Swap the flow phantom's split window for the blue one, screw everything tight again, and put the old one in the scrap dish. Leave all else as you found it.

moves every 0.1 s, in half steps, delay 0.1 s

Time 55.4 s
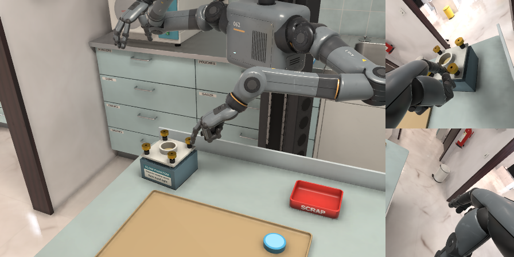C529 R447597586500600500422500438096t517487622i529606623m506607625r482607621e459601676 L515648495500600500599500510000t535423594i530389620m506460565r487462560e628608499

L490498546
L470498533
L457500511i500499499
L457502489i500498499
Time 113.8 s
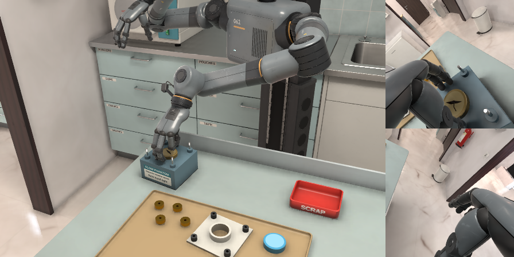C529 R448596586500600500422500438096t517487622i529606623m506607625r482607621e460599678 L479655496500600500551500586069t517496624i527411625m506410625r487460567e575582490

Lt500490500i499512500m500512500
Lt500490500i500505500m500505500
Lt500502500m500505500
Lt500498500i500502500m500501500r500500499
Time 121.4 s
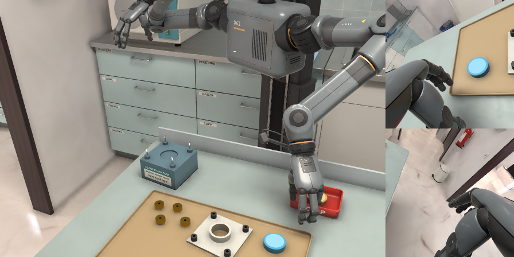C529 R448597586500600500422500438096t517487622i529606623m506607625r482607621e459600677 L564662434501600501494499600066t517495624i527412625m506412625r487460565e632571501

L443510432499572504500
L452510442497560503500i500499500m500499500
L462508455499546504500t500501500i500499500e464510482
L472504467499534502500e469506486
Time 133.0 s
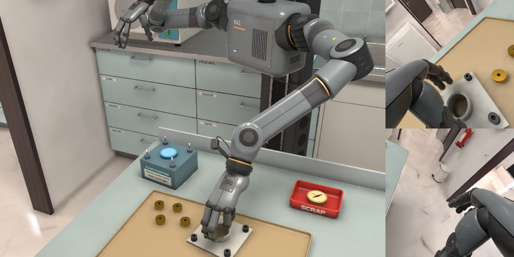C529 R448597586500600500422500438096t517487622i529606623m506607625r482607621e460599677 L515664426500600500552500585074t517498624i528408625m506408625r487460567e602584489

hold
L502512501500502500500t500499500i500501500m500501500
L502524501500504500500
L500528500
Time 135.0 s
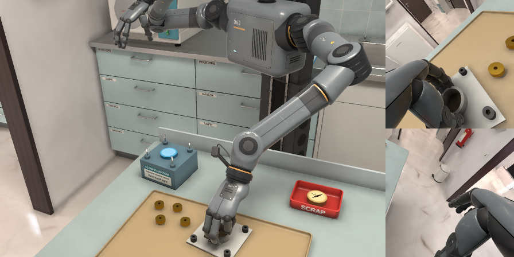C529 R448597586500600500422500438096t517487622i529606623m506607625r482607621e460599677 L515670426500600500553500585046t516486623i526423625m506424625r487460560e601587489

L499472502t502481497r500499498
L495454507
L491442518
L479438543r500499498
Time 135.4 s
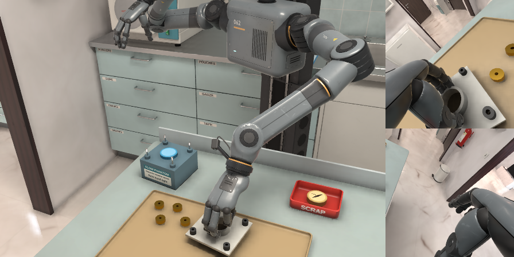C529 R448597586500600500422500438096t517487622i529606623m506607625r482607621e460599677 L515663427500600500554500584046t516486623i526423625m506424625r487459558e603585489

L466444568e503468503
L459446581501500498500e497470503
L455448586501498498500
L454448589
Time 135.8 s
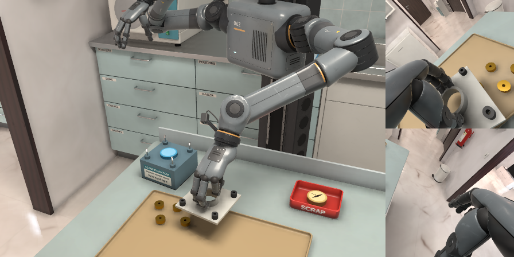C529 R448597586500600500422500438096t517487622i529606623m506607625r482607621e459600677 L507651441500600500553500585046t516486623i526423625m506424625r487458556e604579490

L455454592
L454464594
L451478597
L449490596
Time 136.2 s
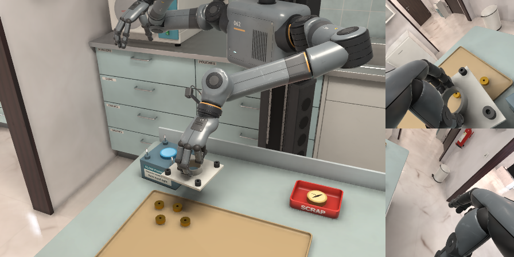C529 R448596586500600500422500438096t517487622i529606623m506607625r482607621e459600677 L497642461500600500553500585046t516486623i526423625m506424625r487458556e601577489

L452496595500498500500e449500497
L456498588
L459498581
L466500570
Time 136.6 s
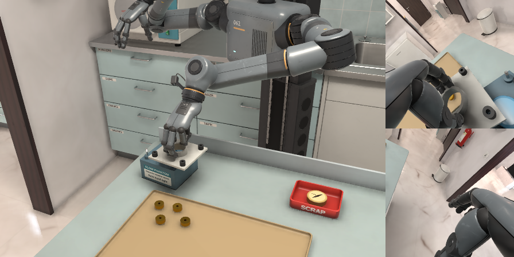C529 R448597586500600500422500438096t517487622i529606623m506607625r482607621e459600677 L486642483500600500552500586046t516486623i526423625m506424625r487458556e588578489

L469498561
L474498550
L479500541e467496506
L487504527e476496506
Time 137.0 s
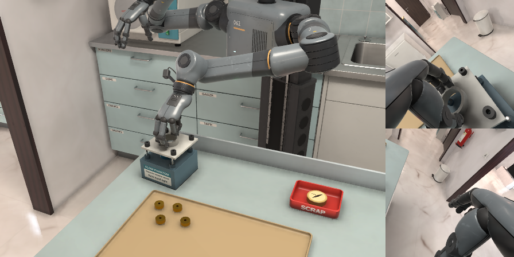C529 R448597586500600500422500438096t517487622i529606623m506607625r482607621e459600677 L480641493500600500552500586046t516486623i526423625m506424625r487458556e581579489

L493508517e486502503
Le493504502
hold
hold
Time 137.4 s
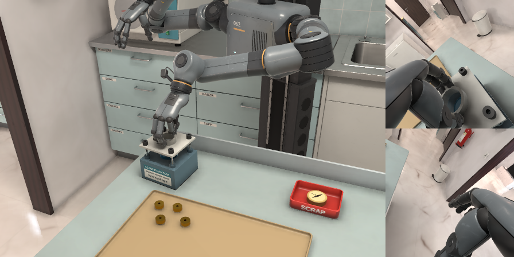C529 R448597586500600500422500438096t517487622i529606623m506607625r482607621e459600677 L479643496500600500552500586046t516486623i526423625m506424625r487458556e578579490

hold
L501502503
L501504503
L502506501
L500504500
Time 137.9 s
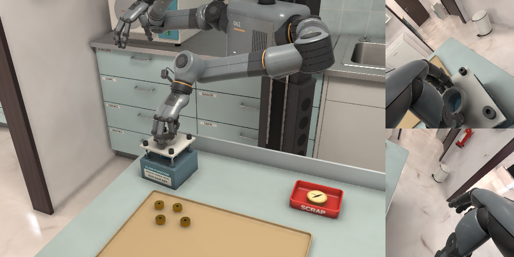C529 R448597586500600500422500438096t517487622i529606623m506607625r482607621e459600677 L479643497500600500552500586046t516486623i526423625m506424625r487458556e578580490

L500502500
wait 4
L502498501
L502500501
L502504501
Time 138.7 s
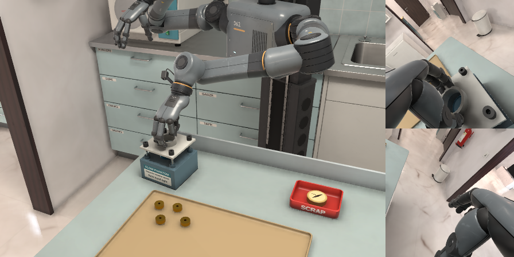C529 R448597586500600500422500438096t517487622i529606623m506607625r482607621e459600677 L479644497500600500552500586046t516486623i526423625m506424625r487458556e578580490

L500508500
L500508500
L500508500
L499508502
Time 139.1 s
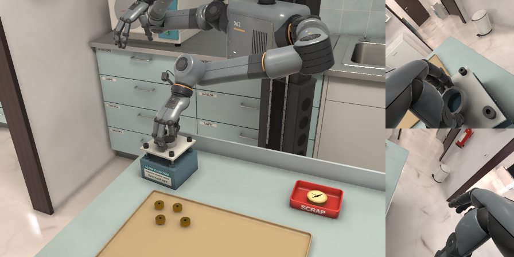C529 R448597586500600500422500438096t517487622i529606623m506607625r482607621e459600677 L479646496500600500552500586046t516486623i526423625m506424625r487458556e578581490

L499506502
hold
L502500501
hold
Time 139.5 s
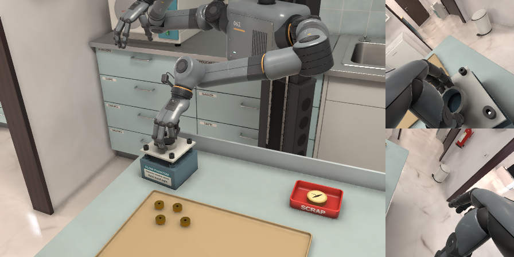C529 R448597586500600500422500438096t517487622i529606623m506607625r482607621e459600677 L479647497500600500552500586046t516486623i526423625m506424625r487458556e577581490

hold
L500502500
L500508500
L500512500t503481497r500499500
L500512500
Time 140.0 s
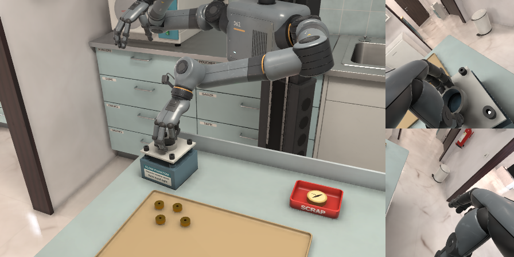C529 R448597586500600500422500438096t517487622i529606623m506607625r482607621e459600677 L479648496500600500552500586046t516486623i526423625m506424625r487458556e578582490

L499510502
L501508503
L502504501
L502504501500498500500t501485498i499508499m500507498
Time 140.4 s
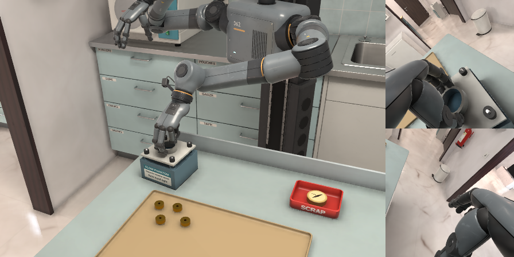C529 R448597586500600500422500438096t517487622i529606623m506607625r482607621e459600677 L479651497500600500552500586046t517486623i526423625m506424625r486457556e577583490

L500502500t500495500i500503500m500502500
L500500500501496498500t500501500i500499500m500499500
L500500500501498498500t500501500i500499500m500499500
L500498500500502500500t500502500i500498500m500498500
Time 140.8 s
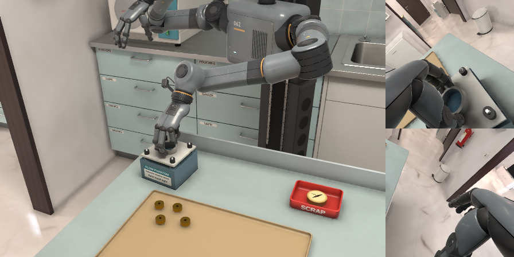C529 R448596586500600500422500438096t517487622i529606623m506607625r482607621e459600677 L479651497500600500550500586048t517487624i526422625m506423625r486457556e577584490

L502480501t501502500i500498500m500498500
L502462494500502500500t501503500i500497500m500497500
L507462466500504500500t500507500i501492500m500491500r500501504
L515474435500508500500t500501500i500497500m500496500r500501505e541476495
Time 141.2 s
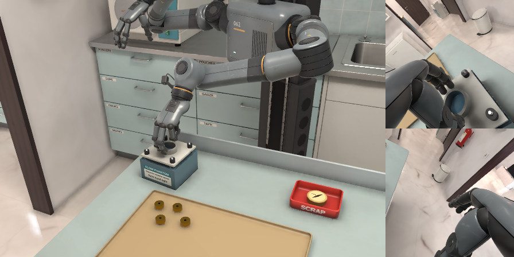C529 R448597586500600500422500438096t517487622i529606623m506607625r482607621e459600677 L479647496500600500551500586053t517489624i527420625m506420625r486457556e578582490

L520486407500510500500t499502500i500497500m500496500r500501505
L524496391500510500500t500496500i500503500m500503500r500502507
L527502384502512501500t500496500i500501500
L526506386499512502500t500491500i500504500m500505499r500501502
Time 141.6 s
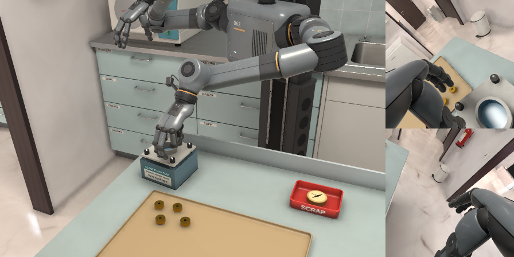C529 R448597586500600500422500438096t517487622i529606623m506607625r482607621e459600677 L484644475501600500558499581058t517491624i527416625m506416625r487460564e589579489

L523526393499510502500t500496500i500504500m500504500r500500502e522508498
L521550405500510500500t500497500i500502500m500502500r500500501e507512498
L517566420500508500500t500492499i500505499m500505499r500500499
L514570432499506502500t500497500i500504500m500504500r500500501
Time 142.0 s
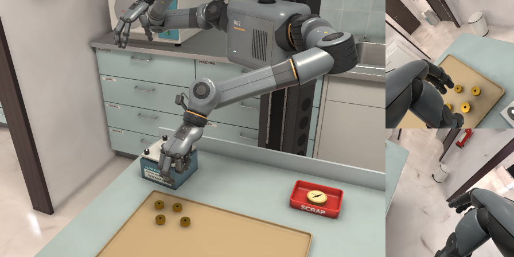C529 R448596586500600500422500438096t517487622i529606623m506607625r482607621e459600677 L489651452501600500565499576049t517485624i527420625m506420625r487460567e591582488

L512564447499506502500t500497500i500503500m500502500r500499500
L511554457t500494499i500505500m500504500r500499498
L507542466500502500500t499500500i500501500m500501500r500500501
L506532474500502500500t500494499i500504499m500504499r500500499
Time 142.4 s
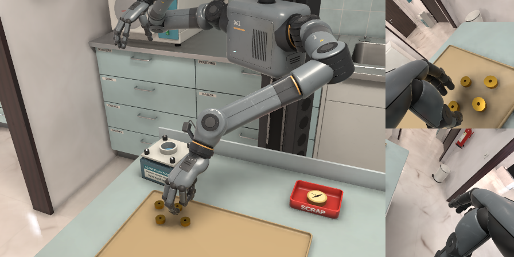C529 R448597586500600500422500438096t517487622i529606623m506607625r482607621e459600677 L492662442500600500567500574040t517481623i526424625m506424624r487459566e590587488

L503518486t500503500i500499500m500499500r500501502
hold
Lt500504501r500500501
hold
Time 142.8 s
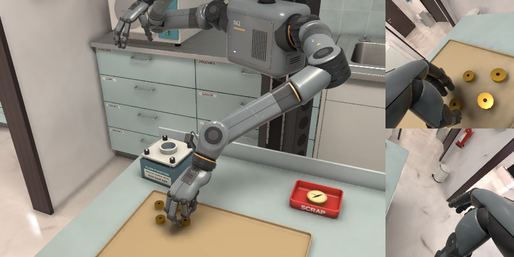C529 R448597586500600500422500438096t517487622i529606623m506607625r482607621e459600677 L492667438500600501568499573038t517479623i526425624m506425624r487460567e588589488

hold
hold
L503510497
L507522494t500498500i500502500m500502500
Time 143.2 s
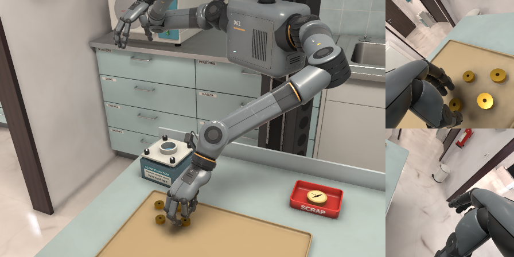C529 R448597586500600500422500438096t517487622i529606623m506607625r482607621e459600677 L493667438500600500568500573041t517482624i526425624m506425624r487460567e588589488

L504526495t500496499i500501500m500501500
L503522499t501491499i500503500m500503500r500500498
L502514501t500495500i500504500m500504500r500501500
L500504500t500492500i499509500m500509500r500500501
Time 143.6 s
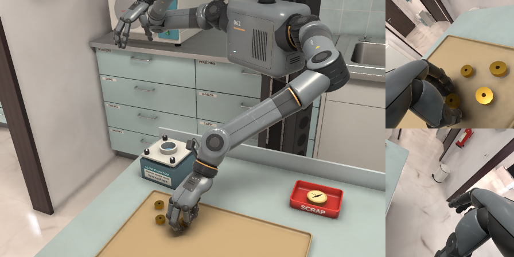C529 R448597586500600500422500438096t517487622i529606623m506607625r482607621e459600677 L493672437500600500568500573033t517476623i526427624m506427624r487460566e588592489

Lt500501500i500501500m500501500r500500501
Lt500494499i500503500m500502500r500499499
Lt501489498i500505499m500504499r500500497
Lt501486497i499507499m500507498
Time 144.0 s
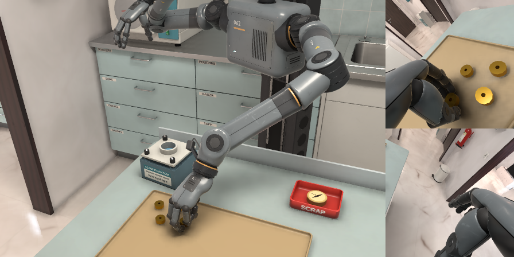C529 R448596587500600500422500438096t517487622i529606623m506607625r482607621e459600677 L493672438500600500568500573025t517472623i526431624m506431624r487459566e588592489

Lr500500497
L500502500500498500500t501490497i499507498m500506498r500500497
Lr500500497
L502500501500502500500t501490497r500500497
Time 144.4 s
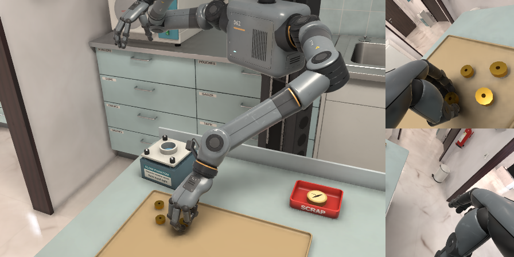C529 R448597587500600500422500438096t517487622i529606623m506607625r482607621e459600677 L493672437500600500567500574019t517468623i525433624m506434624r487460562e588592489

L502484501r500500497
L501466503500500500500
L499444519500490500500r500499497e512464496
L501432541501478498500
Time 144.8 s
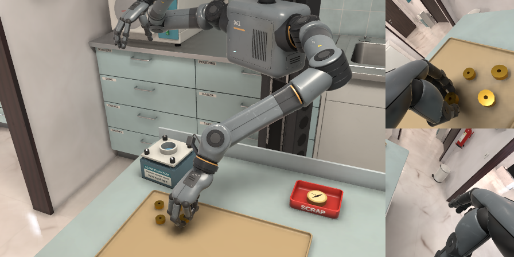C529 R448597586500600500422500438096t517487622i529606623m506607625r482607621e459600677 L493667438500600500567500574019t517468623i525433624m506434624r487460559e589590488

L501424563499466497500
L502422581498456499500
L501424589500450500500r500499499
L502432593501448498500
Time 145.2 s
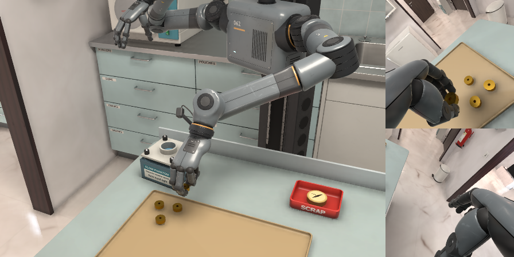C529 R448597586500600500422500438096t517487622i529606623m506607625r482607621e459600677 L494651453499600500545501590018t517468623i525433624m506434624r487459557e593583488

L502454602501444498500
L501476610501440498500e445494504
L501490610501440496500e431500507
L502494608501440496500e427504510
